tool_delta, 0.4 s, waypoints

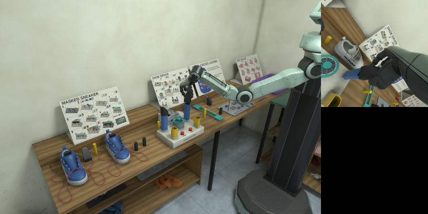R 196 676 1444, 27 94 21, -61 0 79, 20, tips 17 28 148, 31 81 151, 8 54 76, -13 52 67. Base. Camera 952, -1 47 88, 100 1 0

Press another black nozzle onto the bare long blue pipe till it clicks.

R497501496498498517487t514536487i496464484m500500500r500500501 B500500500
